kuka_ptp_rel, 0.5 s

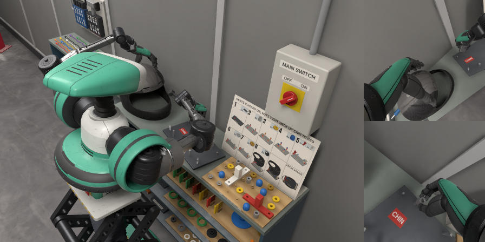R joints 84 -3 -92 62 42 -68 73, 588 133 74, 1 -1 -100, 100 6 0, 14, tips 15 32 124, 24 61 125, 6 60 125, -10 43 56, -22 42 51. L joints 93 91 -65 115 89 -73 15, 464 379 311, -1 1 -100, -99 16 1, 96, tips 15 12 123, 21 -106 124, 4 -106 125, -13 -107 122, -28 -104 102. Torso joints 233. Base. Camera -300 -809 1095, 50 60 -62, 76 -65 0

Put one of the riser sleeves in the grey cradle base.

R: PTP_REL {A1 -2.36, A2 -0.87, A3 -0.99, A4 -2.39, A5 -1.81, A6 2.27, A7 0.49}
R: GRIP(0.0)
L: PTP_REL {A1 -0.03, A2 0.00, A3 -0.02, A4 -0.02, A5 -0.01, A6 0.05, A7 -0.02}
